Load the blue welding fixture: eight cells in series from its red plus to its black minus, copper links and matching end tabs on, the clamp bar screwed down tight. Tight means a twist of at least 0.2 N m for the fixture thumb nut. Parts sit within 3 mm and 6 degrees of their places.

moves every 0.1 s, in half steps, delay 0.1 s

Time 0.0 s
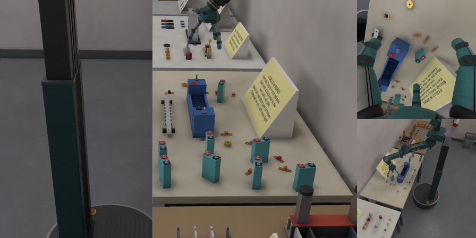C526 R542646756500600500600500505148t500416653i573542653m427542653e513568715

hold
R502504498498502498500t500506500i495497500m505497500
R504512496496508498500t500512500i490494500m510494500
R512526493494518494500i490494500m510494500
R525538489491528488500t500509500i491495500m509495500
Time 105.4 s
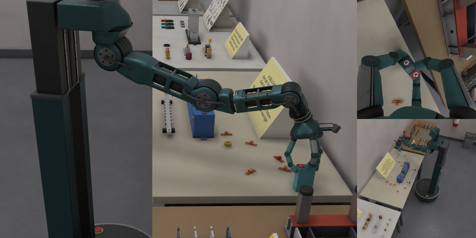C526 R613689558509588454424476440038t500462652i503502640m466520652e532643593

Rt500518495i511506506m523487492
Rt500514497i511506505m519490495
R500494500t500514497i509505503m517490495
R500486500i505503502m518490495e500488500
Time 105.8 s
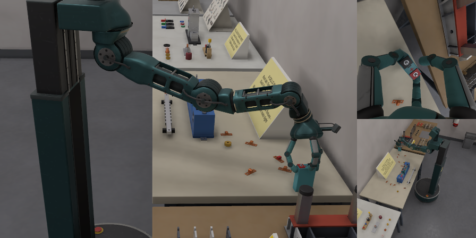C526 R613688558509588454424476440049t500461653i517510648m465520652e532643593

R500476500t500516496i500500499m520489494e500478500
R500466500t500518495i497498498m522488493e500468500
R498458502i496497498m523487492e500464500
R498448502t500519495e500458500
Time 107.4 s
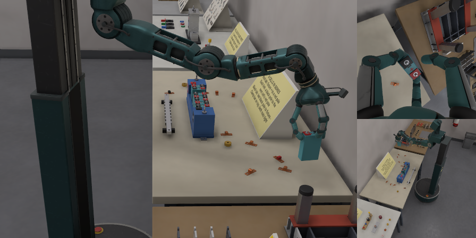C526 R613657558509588454424476440049t500461653i517510648m465520653e533612593

R498460500m521490494e500462500
R498458500m521490494e500460500
R500458500m521490494e500460500
R500462500m521490494e500464500
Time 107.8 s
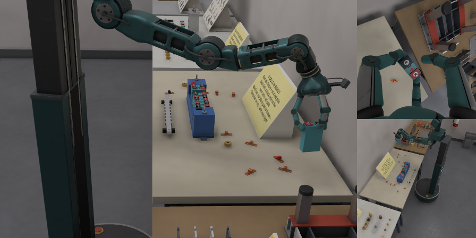C526 R613649558509588454424476440049t500461653i517510648m465520653e532604593

R498466502m521490494e500466500
R498462502m521490494e498462500
R500456500m521490494e500458500
R500458500m521490494e500460500
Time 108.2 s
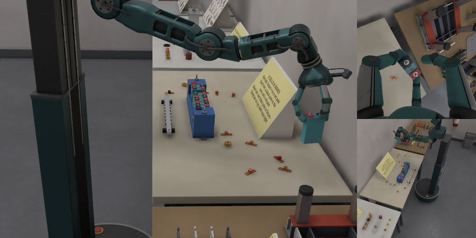C526 R614640558509588454424476440049t500461653i517510648m465520653e532596593

R498460500m521490494e500462500
R498460500m521490494e500460500
R498458500m521490494e500460500
R498458500m521491494e500460500
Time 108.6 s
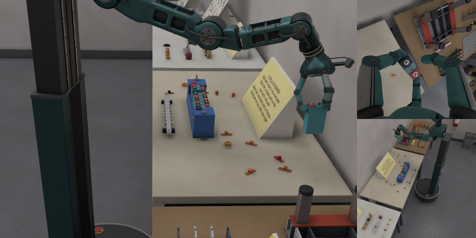C526 R613632558509588454424476440049t500461653i517510648m465520653e532588593

R500456502m521491494e500458500
R500460502m521491494e500460500
R500460502m521491494e500462500
R498466500m521491494e498464500
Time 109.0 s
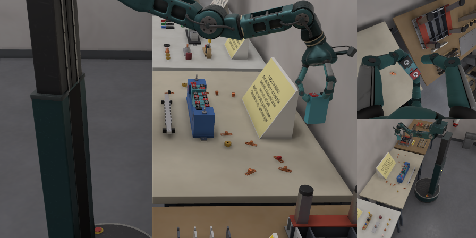C526 R613625558509588454424476440049t500461653i517510648m465520653e532580593

R498472500m521491494e498466500
R498482500m521491494e498476500
Rm521491494
Rm521491494
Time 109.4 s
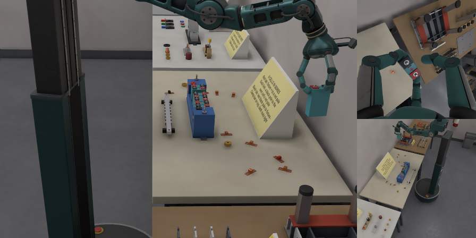C526 R613620558509588454424476440049t500461653i517510648m465520653e532575593

Rm521491494
Rm521491494
Rm521491494
R498494502500498500500m521491494
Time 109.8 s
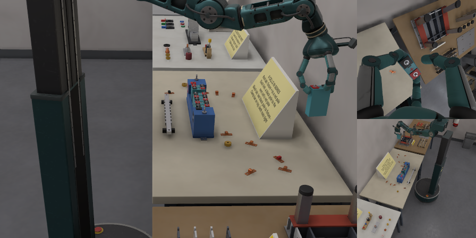C526 R613620558509588454424476440049t500461653i517510648m465520653e532575593

R497486505499494504500m522491494
R494484511497484508500m522491494
R488498526493464519500m522491494
R478522542488446530500m522492494
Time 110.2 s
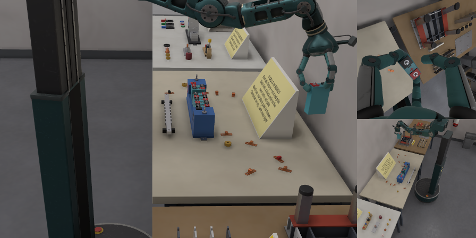C526 R613618560509588453430472434049t500461653i517510648m465520653e533575594

R475538552485430537500m521492494
R474548554484420541500m521492494
R474552556484416541500m521492494
R474554556483416539500m521492494
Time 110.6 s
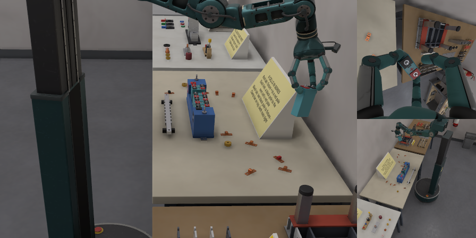C526 R608627570512585448482451415049t500461653i517510648m465520653e533577600

R474554556483416537500m521492494
R476554556481414535500m521492494
R478552556481414535500m521492494
R478552558481414535500m521492494
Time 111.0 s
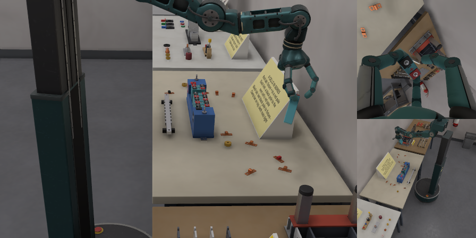C526 R603639582523582448546443432049t500461653i517510648m465520653e532583608

R480548557479414535500m521492494
R480546557479416535500m521492494
R478542560477416538500m522493494
R476540560477416538500m522493494
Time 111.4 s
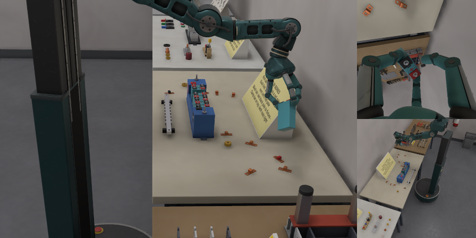C526 R599650594533582453588455483049t500461653i517510648m465520653e529590618

R475534562476416540500m522493494
R475528562476418542500m522493494
R471522565476420546500m522493494
R464518568477422550500m522493494
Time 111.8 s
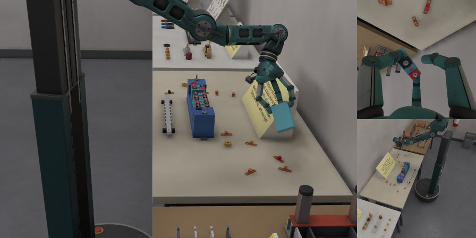C526 R594657607535585461588484545049t500461653i517510648m465520653e525595629

R460512575477424552500m522493494
R455508577478426554500m522493494
R451502582478426554500m522493494
R446500589480426556500m522493494
